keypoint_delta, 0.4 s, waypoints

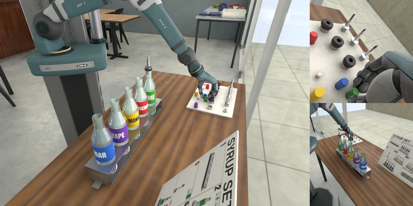R 250 462 794, 2 100 0, 100 -2 -3, 18, tips 15 29 124, 24 64 125, 6 60 123. Base. Camera 506, 0 54 84, 100 1 0

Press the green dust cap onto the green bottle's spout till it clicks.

R501478499480499502514500501t500496500i500509501m501518505 B500500500
